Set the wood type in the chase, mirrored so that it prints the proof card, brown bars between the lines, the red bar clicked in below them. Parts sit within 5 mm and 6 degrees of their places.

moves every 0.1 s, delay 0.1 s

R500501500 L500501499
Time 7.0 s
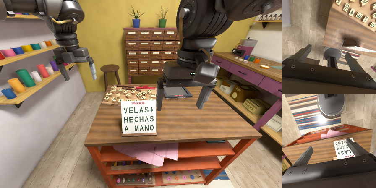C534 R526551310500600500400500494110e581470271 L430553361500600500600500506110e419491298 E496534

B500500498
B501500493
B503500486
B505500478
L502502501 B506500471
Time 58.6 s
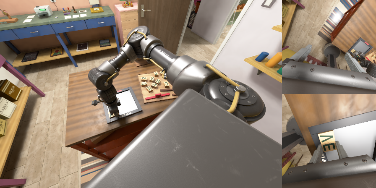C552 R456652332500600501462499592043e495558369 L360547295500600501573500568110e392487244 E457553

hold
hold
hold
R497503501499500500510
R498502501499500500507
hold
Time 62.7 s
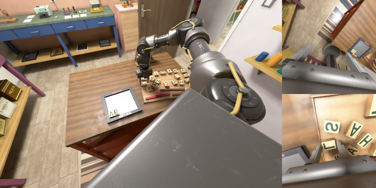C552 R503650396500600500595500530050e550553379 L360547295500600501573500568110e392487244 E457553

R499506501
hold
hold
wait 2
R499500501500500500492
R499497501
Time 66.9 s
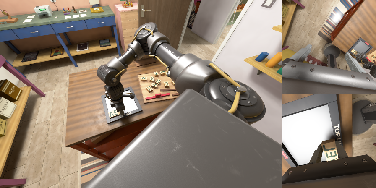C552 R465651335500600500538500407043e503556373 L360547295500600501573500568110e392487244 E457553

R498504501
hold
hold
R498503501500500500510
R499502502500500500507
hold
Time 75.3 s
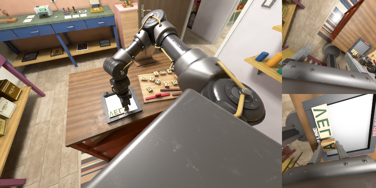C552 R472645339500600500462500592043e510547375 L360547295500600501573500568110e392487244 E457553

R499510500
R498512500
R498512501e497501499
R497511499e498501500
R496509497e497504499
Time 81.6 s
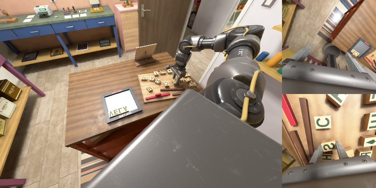C552 R564645398500600500472500596043e598552359 L360547295500600501573500568110e393486244 E457553

R485479492
R475489485499499500500
R466497479499498500500
R459501474
R456502473500499500500
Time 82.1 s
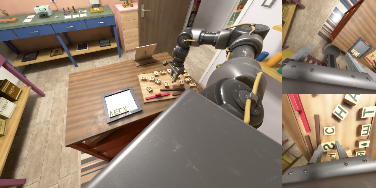C552 R550637389500600500470500596043e595550361 L360546295500600501573500568110e393486244 E457553

R454501471500498500500
R454501470
R455501471499498500500
R454502471e471493515
R454502471499498500500e467491516
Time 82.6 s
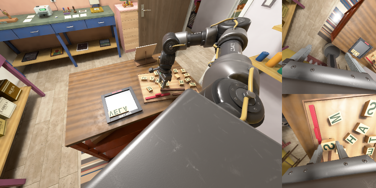C552 R529637375501600500468500595043e579548371 L360546295500600501573500568110e393486244 E457553

R454502471e464492516
R454502471500498501500e458495514 Le498491485
R455504471e456495512
R455506471500498500500
R454508471499498500500
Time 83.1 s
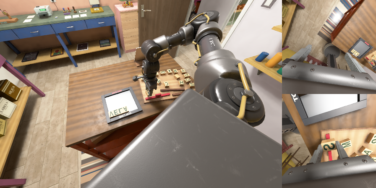C552 R505639359500600501465499594043e552546379 L360547295500600501573500568110e392487244 E457553

R455511472
R457511473500499500500
R463511476500498500500
R469509481e461502495
R479507488e475499496
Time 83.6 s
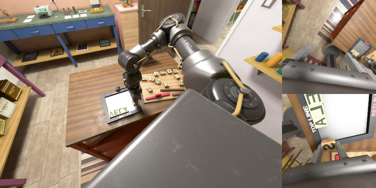C552 R483644344501600500462500593043e524550379 L360547295500600501573500568110e392487244 E457553

R488504494
R495502498
hold
hold
hold
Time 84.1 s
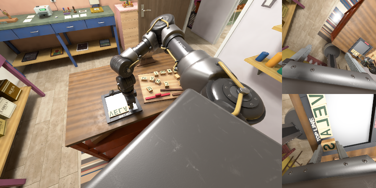C552 R479644342500600500462500593043e520550378 L360547295500600501573500568110e392487244 E457553

hold
R499503501
R499505501
R499508501
R499510501
R499512501
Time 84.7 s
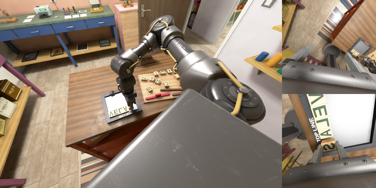C552 R480646342500600500462500592043e520552378 L360547295500600501573500568110e392487244 E457553

R498513501
R497512499
R496510498
R497507498
R498506499
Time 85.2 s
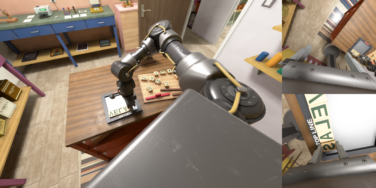C552 R479651341500600500462500593043e518556377 L360547295500600501573500568110e392487244 E457553

hold
R499504500
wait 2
R499503501500500500510
R499502501500500500507
hold
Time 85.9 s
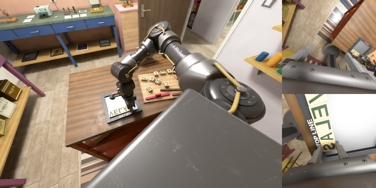C552 R479651341500600500462500592048e518556377 L360547295500600501573500568110e392487244 E457553

R499501501
R499497502
R499491502
R500483502500501500500
R502477504500503500500
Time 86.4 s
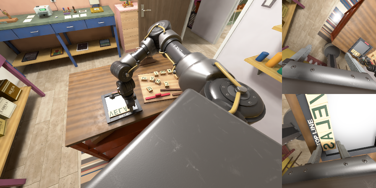C552 R479648341500600500462500593050e518553378 L360547295500600501573500568110e392487244 E457553

R507480510500509500500
R513489517499516500500
R519497524499523500500e536490505
R524500530500529500500
R526501532500533499500
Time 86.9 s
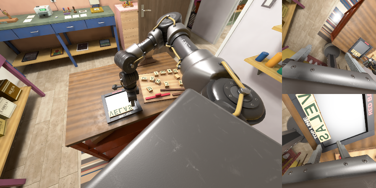C552 R485641349500600500488500599050e533548380 L360547295500600501573500568110e392487244 E457553

R527502533500534499500
R527502534500534500500
R528502534500534500500
R528502534500533500500
R528502534500534500500e541496492
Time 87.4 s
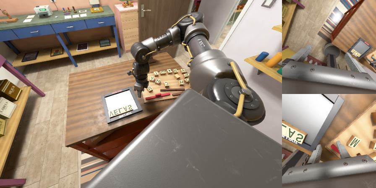C552 R500641366500600499549501587050e554549379 L360547295500600501573500568110e392487244 E457553

R527501533500534499500
R528501534501534499500
R528502534501534500500
R528502534500534500500
R528502534500534500500
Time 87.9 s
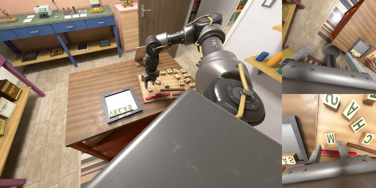C552 R516641383499600500590501543050e569549375 L360547295500600501573500568110e393486244 E457553

R528502534500534499500
R528502534500534499500
R528502534500535500500
R528502534501534500500e519498490
R528503534500534499500
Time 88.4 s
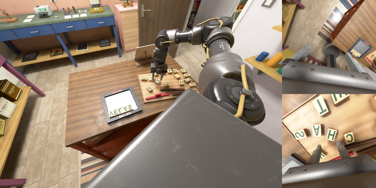C552 R531641400499600500598501481050e576550372 L360547295500600501573500568110e392486244 E457553

R527504534500534500500
R527506534500534500500
R528506534501534499500
R528506534500534499500
R528506534500533500500
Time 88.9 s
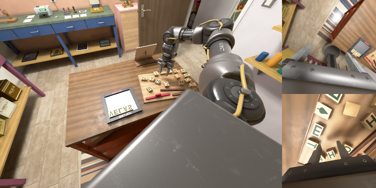C552 R546643417500600500569500427050e574552373 L360547295500600501573500568110e392487244 E457553

R527505533501532500500
R523505530501528499500
R519505525500523499500
R512504518500515499500
R507502511500508499500
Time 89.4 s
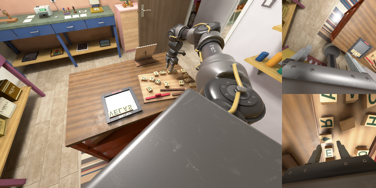C552 R558644430499600500525500403050e565557376 L360547295500600501573500568110e392487244 E457553

R503502506500504500500
hold
hold
hold
hold
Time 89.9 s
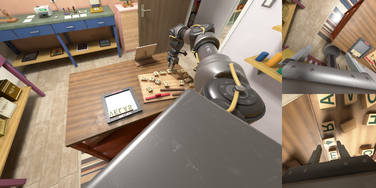C552 R559645432499600500520500402050e564557376 L360547295500600501573500568110e392487244 E457553

R499504503500499499500
R500508503
R500514503
R500518503
R499517503
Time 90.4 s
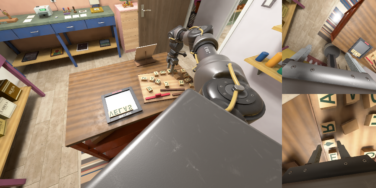C552 R559649432500600500521500402050e563560376 L360547295500600501573500568110e392487244 E457553

R500512503500500500487
hold
hold
hold
hold
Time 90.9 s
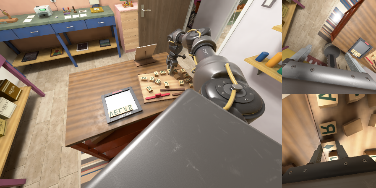C552 R559651432500600501521501402043e562561376 L360547295500600501573500568110e392487244 E457553

hold
R499501503499500500492
R499497503
R499492503
R500482502
R498473501
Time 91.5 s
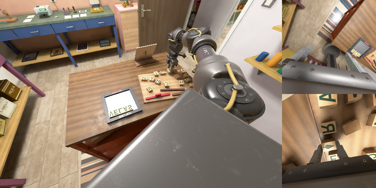C552 R559647432500600500521500402043e563559376 L360547295500600501573500568110e392487244 E457553

R495473496
R489479489500499500500e536479489
R480489479500498500500e540483487
R474497470499498500500
R469501464499498500500
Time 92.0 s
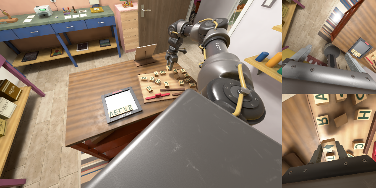C552 R550638421500600500523500403043e574551373 L360547295500600501573500568110e392487244 E457553

R466501462499498500500
R464502460499497500500
R463502459
R464502459499498501500
R464502459499497501500
